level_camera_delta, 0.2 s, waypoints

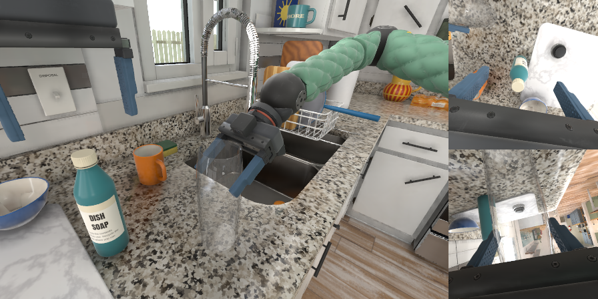R -6 205 293, -60 56 -57, 69 0 -73, 81. L -171 80 236, 0 100 0, -66 0 -75, 110. Camera 365, 1 46 89, 100 -2 0

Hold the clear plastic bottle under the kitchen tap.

R500485500500500500478 L500500500500500500500
